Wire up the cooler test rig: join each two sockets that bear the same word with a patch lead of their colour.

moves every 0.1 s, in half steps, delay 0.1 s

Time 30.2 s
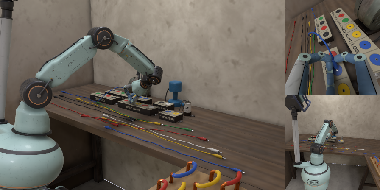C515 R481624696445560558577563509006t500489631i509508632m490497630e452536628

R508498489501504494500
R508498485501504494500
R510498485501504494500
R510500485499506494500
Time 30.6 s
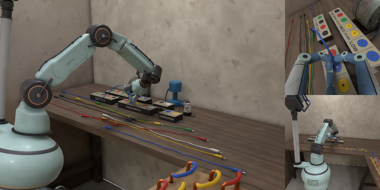C515 R482623693449562560580559508006t500489630i510508632m491496630e451533626

R510502485499506496500
R510502487498506498500
R507504491498506498500t500507496i486490489m513502493
R503504494
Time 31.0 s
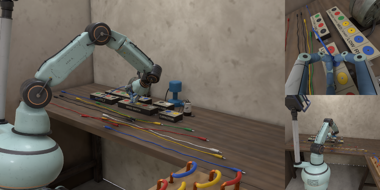C515 R485623691453564561582557504006t500489630i510508633m491496630e450531624

R503502496
Ri485489488m513501493
hold
hold
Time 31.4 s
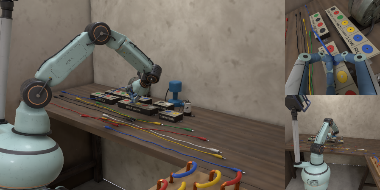C515 R485623690454564562583556503006t500490631i510508634m491497630e450530624

hold
R500504500
R500506500
R500508500
R500508500
R500510500
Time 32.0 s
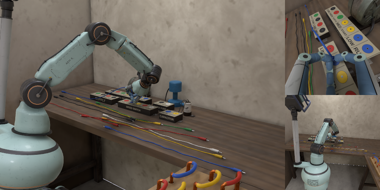C515 R485624690454564562583556503006t500489631i510508634m491496630e450531624

R500510500
R500510500
hold
hold
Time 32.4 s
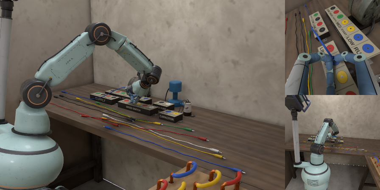C515 R485624690454564562583556503006t500489631i510508634m491496630e450531624

R500506500i485489488m512500493
R500504500496502499500t500504497i489492491m508502495
R500500502485504492500t500499500i498496496m500506500
R499498504472506484500t500495502i504500499m494510503
R497496506463508479500t500495502i504501499m494510503
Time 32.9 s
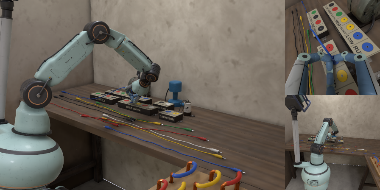C515 R485624690458570558585553497008t500488631i511508633m490498630e449529624

R497492506459510476500t500495502i504501500m495510503
R499490504453512473500t500498501m498505501
R501490504453512471500i501500500m500502500
R501490504453510471500
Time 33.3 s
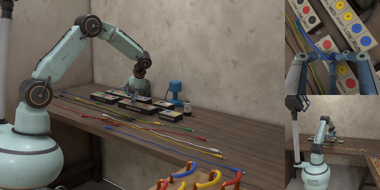C515 R485623691477591534592532477018t500483633i515508633m485509633e439522627

R499492504455510474500
R499494504461510476500
R502498502467510479500
R502500500480506487500
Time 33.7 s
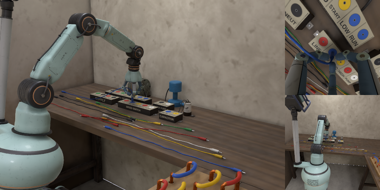C515 R486622691496600506593506464018t500483633i515508633m485509633e432520632

hold
hold
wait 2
R498502500t500506500i496498500m505497500
R498502502
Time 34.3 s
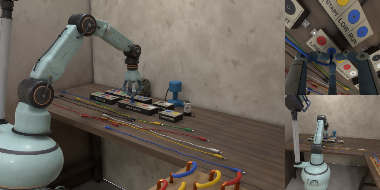C515 R486622691500600500593500462018t500483633i515508633m485509633e431521634

Rt500505500i495497500m505497500
Rt500502498i497498498m503498498
Rt500507495i491495493m509495493
R500502500t500508495i490495493m510494492
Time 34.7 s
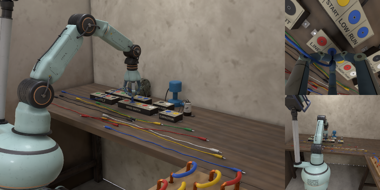C515 R486622691500600500593500462006t500489633i510506632m490506633e431521634

R500506500t500505497i495497497m506496496
R500512500
R500516500
R500520500t500505497i494496496m507496495
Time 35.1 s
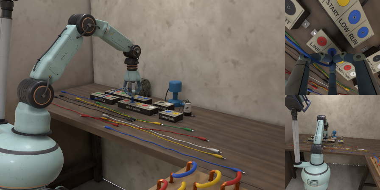C515 R486623691500600500593500462003t500490631i508505630m491505631e431521634

R500524500t500507496i493496495m509495494
R500524500
R500528500t500508496i491494494m511494493
R502530500t500510495i489493493m513492491
